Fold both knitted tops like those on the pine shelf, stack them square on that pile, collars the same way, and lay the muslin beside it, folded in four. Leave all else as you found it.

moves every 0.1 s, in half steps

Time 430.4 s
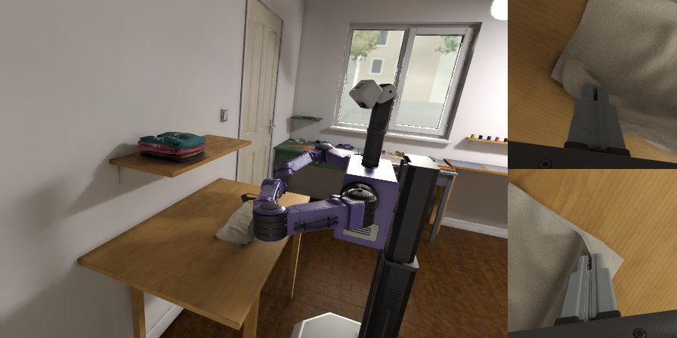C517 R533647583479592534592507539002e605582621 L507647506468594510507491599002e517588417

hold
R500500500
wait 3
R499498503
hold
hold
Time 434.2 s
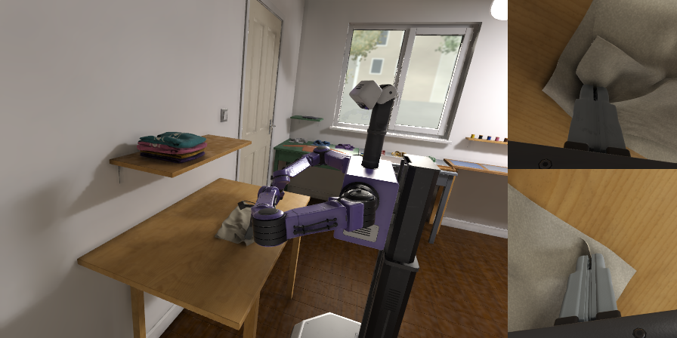C517 R531656584479592534592507539002e603586620 L505656507467594511507491599002e517593418

hold
hold
hold
hold
R508502503502500499510 L500500491500500500510
R513504504502500499522 L499500485500500500522e506506486
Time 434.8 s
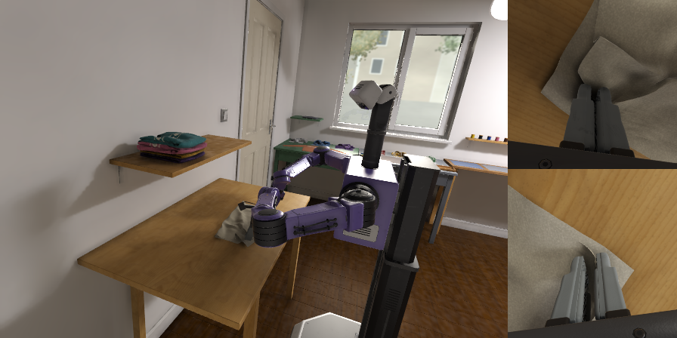C517 R532657584479592534592507539023e604586620 L505657506468594511507491599021e517593417

R516504505 L500500482
R514502506500500500512 L499500485500500500512
R512502505 L500500487
R510498506 L499498489
R509488504 L500488491
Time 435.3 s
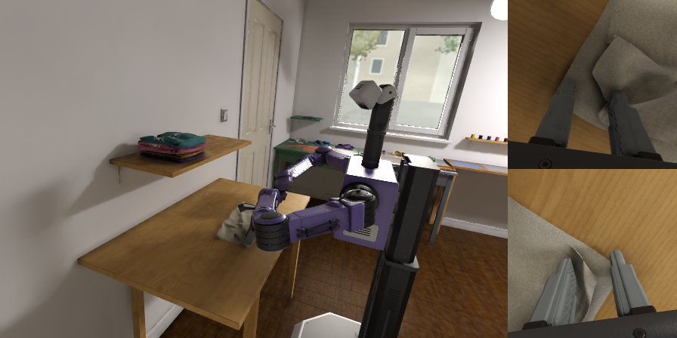C517 R534657586479592534592507539036e606586621 L505656503468594511507491599036e518594414

R508476503500500500504 L500478491500500500504
R505464502 L499464494
R503456501500498500503 L500456496500500500503
R498452501495490498500 L498452501497506499500
R493454499491480496500 L496456504494514496500e497486504
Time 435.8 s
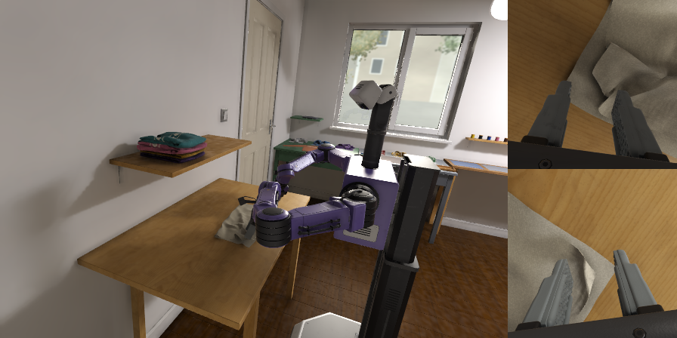C517 R535648586478592532590507542043e609583622 L505648501468594511509492599043e518589412

R483458497487474496500 L490458512493518495500
R476458496487472496505 L486460516493520495505
R466458495487470496500 L480460523495518494500
R459458494487470496500e492498497 L476460528496518496500
R451458491487472497500 L471460532494518496500
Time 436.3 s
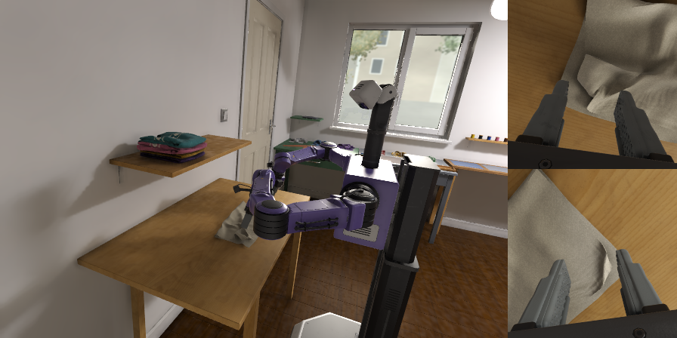C517 R528638585476596517579509561048e611580623 L501638506474596511523496597048e517586416

R450462489487474497500 L472462534494518496500
R463472494492482497500 L481474525496512496500
R483486497496490500503 L490486512499506498503
R497496499500498500500 L498496501500502500500
hold
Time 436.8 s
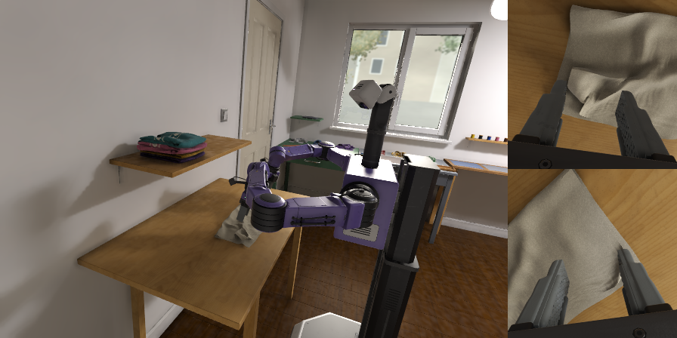C517 R522634584476597510572511568051e608579621 L497634510476597510530498595051e515583421

hold
hold
hold
R496502504502488499500 L512502514503486496500
R489504510503476496497 L522500527506472495500e494496528
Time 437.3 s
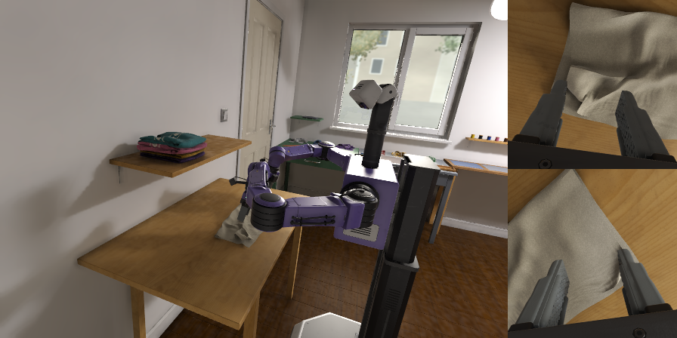C517 R522634584476597510570510571051e608579621 L499634511477597510526497597051e515583421

R485508514504466496500 L530500538507464492500e491496540
R483508515504464496500 L531500540507462492500
R485506514504464496500 L530500538509462491500
R486508512506466495500 L530502538509462491500
R486508512507466496500 L530502538509462491500
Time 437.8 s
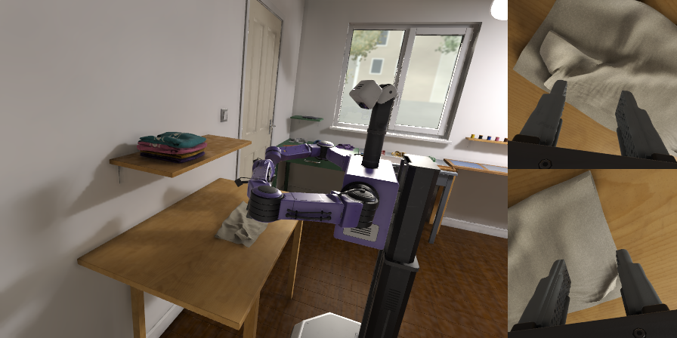C517 R518636587478597507548504588048e606579621 L506634520480598509495490599051e513581430

R486508512505466497500 L530502541509462491500
R487508513504464496500 L529502539509462491500e498492541
R486508512504466496500 L529502539509462491500e498500537
R485508510506466495500 L527502540509462491500
R485508510505466497500 L525502541509462491500
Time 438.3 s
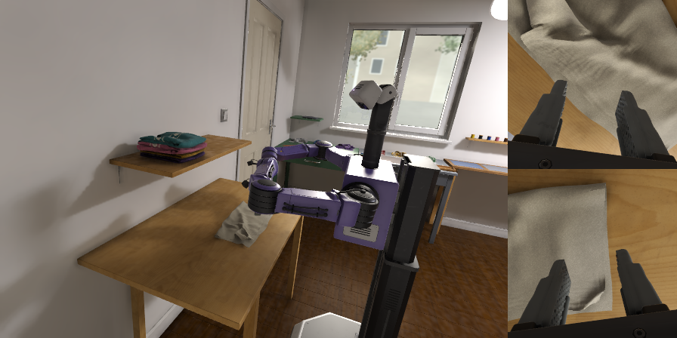C517 R515638590480598505522499598048e604579620 L512635530484598510465485592051e513579439

R485510510504464496500 L526504543507464492500
R486510512504464496497 L524504544507462492500
R487510509506466495500 L524504544509462491500
R486510507507466496500 L521504543509462491500e504500534
R485510505505466497500 L521504543509464491500
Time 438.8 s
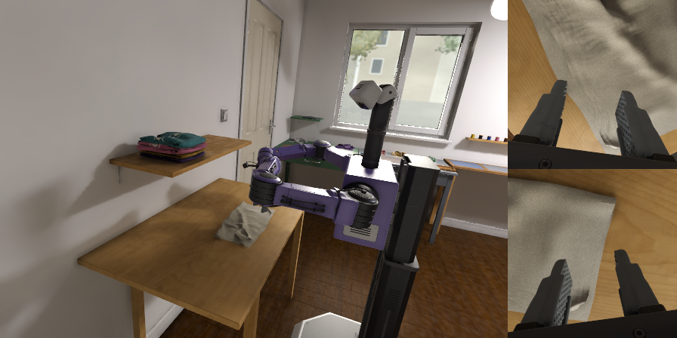C517 R512640592482598504494494600045e601578618 L518636540488599512438483576051e514577449

R485510505504464496500 L521506543509462491500
R484510508503466496500 L519506547507462492500
R484510508501466497500 L519506547505460493500
R486510507499466498500 L519506547505462493500e512496546
R487510506499464498500 L518508545505460493500e512502541
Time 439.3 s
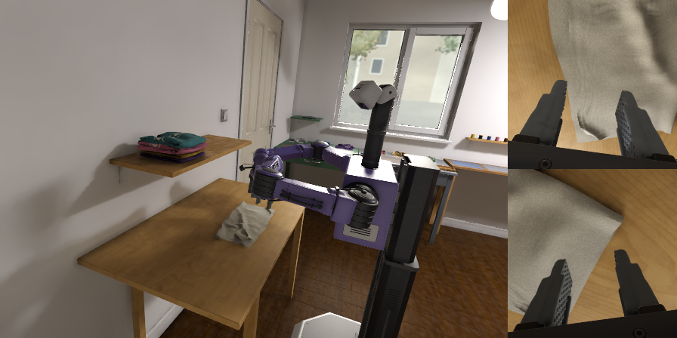C517 R508643594484599501466494594045e597579617 L522637550490599513416484552051e516575459

R487512504499464498500 L518510545505460493500e513504545
R485512505499464498497 L516512546505460493500e515500544
R485512505499466498497 L517514547505462493500e517504547
R485512505497466499500 L517514547505462493500
R487512504497466499500 L517516547505460493500
